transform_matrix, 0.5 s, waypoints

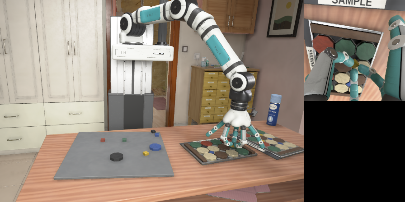R 594 379 33, 0 0 -100, 85 -53 0, 15, tips 0 -15 132, 102 -32 138, 10 12 133, -10 13 133, -106 -35 135. Base. Camera 1347 -52 412, -96 13 -26, 13 99 4
matrix: 0.532 0.847 -0.004 0.594 0.847 -0.532 0.002 0.379 0.000 -0.004 -1.000 0.033; gripper: 0.015; thumb: 0.000 -0.015 0.132; index: 0.102 -0.032 0.138; middle: 0.010 0.012 0.133; ring: -0.010 0.013 0.133; little: -0.106 -0.035 0.135
base: 0.000 0.000 0.000

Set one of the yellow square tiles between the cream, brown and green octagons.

matrix: 0.524 0.852 -0.004 0.593 0.852 -0.524 0.001 0.379 -0.001 -0.004 -1.000 0.025; gripper: 0.012; thumb: 0.000 -0.014 0.131; middle: 0.008 0.011 0.131; ring: -0.008 0.011 0.132
